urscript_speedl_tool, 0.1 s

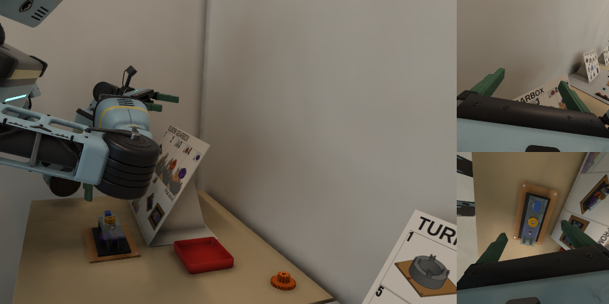R -278 292 903, -5 100 4, 63 0 78, 110. L -184 80 1153, 96 6 -27, -28 18 -94, 110. Base. Camera 428, 1 19 98, 100 -7 0

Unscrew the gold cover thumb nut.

speedl(in_tool([0.017, 0.011, 0.078, 0.06, -0.13, 0.21]), a=5) # right
rq_move(0) # right
speedl(in_tool([0.000, 0.000, 0.000, 0.00, 0.00, 0.00]), a=5) # left
rq_move(0) # left
set_base([0.000, 0.000, 0.00])
